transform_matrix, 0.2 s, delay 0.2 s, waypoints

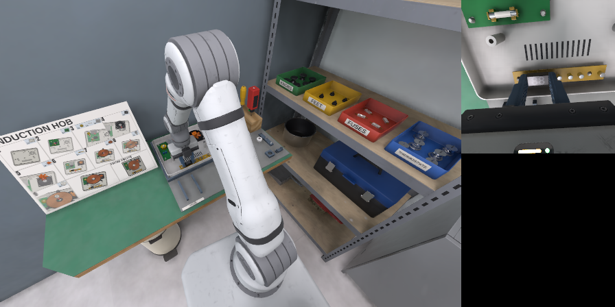R 525 86 34, -1 0 -100, 14 -99 0, 33. Base. Camera -5 118 648, 60 -27 -75, -41 -91 0
matrix: 0.990 0.137 -0.013 0.525 0.137 -0.991 0.000 0.086 -0.013 -0.002 -1.000 0.034; gripper: 0.033
base: 0.000 0.000 0.000

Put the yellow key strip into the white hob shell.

matrix: 0.991 0.133 -0.013 0.525 0.133 -0.991 0.002 0.087 -0.013 -0.004 -1.000 0.030; gripper: 0.021
